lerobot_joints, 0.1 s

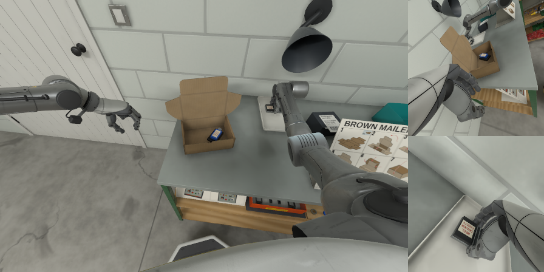R joints 38 31 10 51 19 -57 3, 748 -589 800, 0 0 -100, 95 -31 0, 50, tips 13 18 134, 26 84 135, 7 85 135, -11 43 66. L joints 82 67 -92 113 104 -33 -21, 610 176 964, 0 0 -100, -29 96 0, 34, tips 14 -25 134, 25 -76 136, 7 -76 135, -11 -43 72. Torso joints 749. Base. Head -13 51. Camera 131 -18 1442, 61 -14 -78, -23 -97 0
{"right_j1.pos": 37.8, "right_j2.pos": 30.6, "right_j3.pos": 10.0, "right_j4.pos": 50.5, "right_j5.pos": 18.9, "right_j6.pos": -57.4, "right_j7.pos": 3.3, "right_grip.pos": 49, "right_thumb_x.pos": 13.2, "right_thumb_y.pos": 17.8, "right_thumb_z.pos": 133.9, "right_index_x.pos": 25.6, "right_index_y.pos": 84.1, "right_index_z.pos": 135.2, "right_middle_x.pos": 7.2, "right_middle_y.pos": 84.5, "right_middle_z.pos": 135.3, "right_ring_x.pos": -10.8, "right_ring_y.pos": 43.5, "right_ring_z.pos": 66.3, "left_j1.pos": 82.5, "left_j2.pos": 67.3, "left_j3.pos": -92.2, "left_j4.pos": 112.7, "left_j5.pos": 103.8, "left_j6.pos": -33.3, "left_j7.pos": -20.9, "left_grip.pos": 33, "left_thumb_x.pos": 14.4, "left_thumb_y.pos": -25.3, "left_thumb_z.pos": 133.9, "left_index_x.pos": 25.1, "left_index_y.pos": -75.6, "left_index_z.pos": 135.5, "left_middle_x.pos": 6.8, "left_middle_y.pos": -76.2, "left_middle_z.pos": 135.1, "left_ring_x.pos": -11.0, "left_ring_y.pos": -43.2, "left_ring_z.pos": 71.6, "t1.pos": 749.1, "forward.pos": 0.0, "left.pos": 0.0, "turn_left.pos": 0.0, "pan.pos": -13.1, "tilt.pos": 51.0}

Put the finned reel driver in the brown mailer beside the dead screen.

{"right_j1.pos": 37.8, "right_j2.pos": 30.6, "right_j3.pos": 10.0, "right_j4.pos": 50.7, "right_j5.pos": 18.9, "right_j6.pos": -57.5, "right_j7.pos": 3.4, "right_grip.pos": 34, "right_thumb_x.pos": 15.2, "right_thumb_y.pos": 42.7, "right_thumb_z.pos": 128.9, "right_index_x.pos": 24.3, "right_index_y.pos": 71.3, "right_index_z.pos": 133.3, "right_middle_x.pos": 6.7, "right_middle_y.pos": 70.8, "right_middle_z.pos": 132.3, "right_ring_x.pos": -10.9, "right_ring_y.pos": 44.5, "right_ring_z.pos": 63.3, "left_j1.pos": 82.5, "left_j2.pos": 67.3, "left_j3.pos": -92.2, "left_j4.pos": 112.7, "left_j5.pos": 103.8, "left_j6.pos": -33.3, "left_j7.pos": -20.9, "left_grip.pos": 33, "left_thumb_x.pos": 14.7, "left_thumb_y.pos": -25.3, "left_thumb_z.pos": 133.9, "left_index_x.pos": 25.1, "left_index_y.pos": -75.8, "left_index_z.pos": 135.5, "left_middle_x.pos": 6.8, "left_middle_y.pos": -75.6, "left_middle_z.pos": 134.9, "left_ring_x.pos": -10.9, "left_ring_y.pos": -43.2, "left_ring_z.pos": 72.1, "t1.pos": 749.1, "forward.pos": -0.1, "left.pos": 0.1, "turn_left.pos": 0.0, "pan.pos": -13.0, "tilt.pos": 51.0}
